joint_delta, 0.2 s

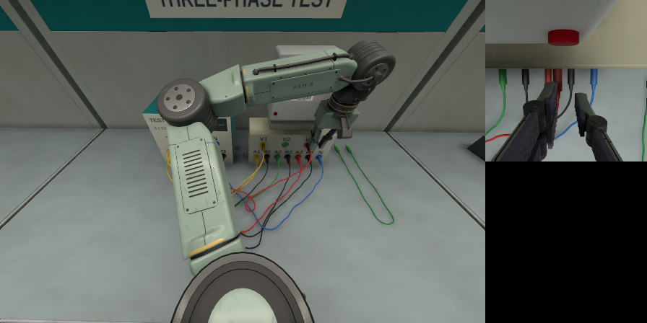R joints -25 112 74 106 -104 -97 -83, 646 -244 150, 21 -1 -98, -3 -100 0, 19. Torso joints 596. Base. Head 0 46. Camera 237 0 487, 70 0 -72, 0 -100 0

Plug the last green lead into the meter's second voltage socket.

R566515520458498500483500 B500500500
